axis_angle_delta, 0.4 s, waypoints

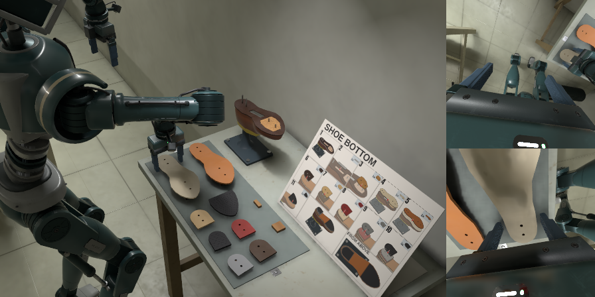R 343 -153 23, 1 0 -100, -98 18 0, 78. L 328 130 316, 0 0 -100, 0 -100 0, 110. Base. Camera -353 -1172 1077, 53 57 -63, 73 -68 0

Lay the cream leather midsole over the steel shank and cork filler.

right position: 0.0 0.0 0.0; rotation: 0.48 -0.87 0.13 0.1; gripper: 5.6
left position: 0.0 0.0 0.0
base: 0.0 0.0 0.0
